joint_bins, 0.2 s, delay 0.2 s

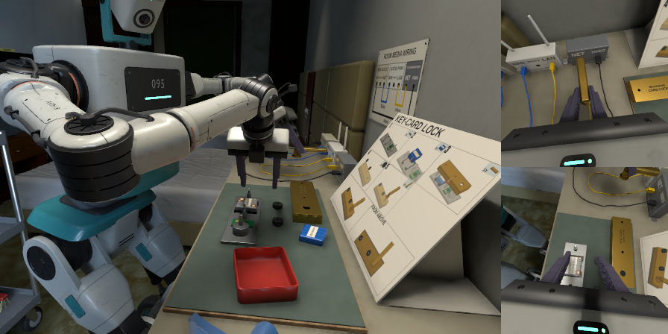R joints 78 26 -75 103 -83 73 -30, 398 56 88, -12 53 -84, 97 24 1, 68. L joints 108 92 -104 135 -118 75 61, 435 401 104, 55 14 -82, 26 -97 0, 21. Torso joints 238. Base. Camera 609 -606 344, -32 90 -30, 94 35 4

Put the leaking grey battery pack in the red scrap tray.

128 130 128 131 128 127 128 135 128 128 128 128 128 128 128 23 128 128 128 128
